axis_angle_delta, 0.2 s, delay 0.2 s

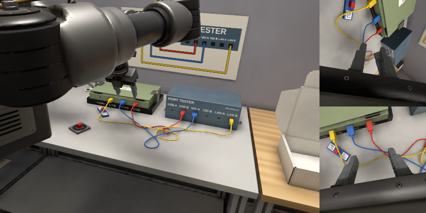R 551 27 138, 46 17 -87, 34 -94 0, 60. L 491 143 171, 64 -31 -70, 67 -22 71, 26. Base. Camera -65 -561 476, 75 52 -42, 59 -81 6

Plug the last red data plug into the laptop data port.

done
